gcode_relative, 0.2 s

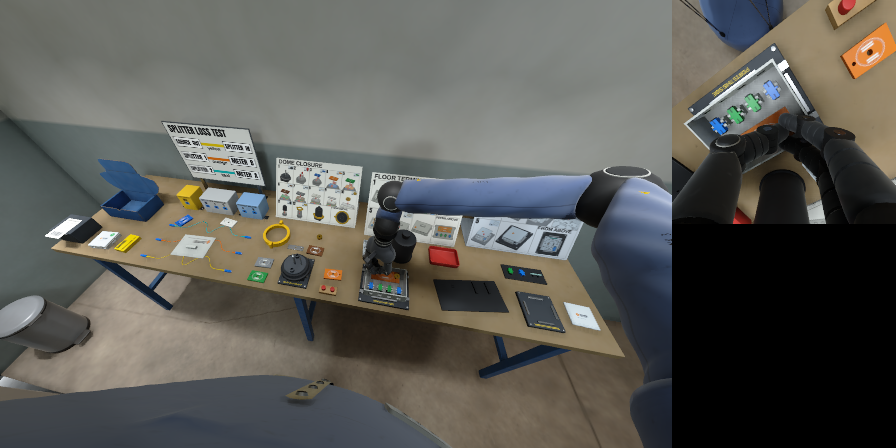R 622 20 80, 0 -1 -100, 49 87 -1, 0, tips 0 -5 175, 15 2 175, -15 3 175. Base. Camera 133 20 851, 64 22 -74, 32 -95 0

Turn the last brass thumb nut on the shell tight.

G91 G1 X1.4 Y0.0 Z0.3 A0.0 B0.1 C20.7 S0.4
M100 (thumb) 0.0 -5.3 4.1
M100 (index) 0.0 3.5 2.4
M100 (middle) 0.0 4.0 2.4
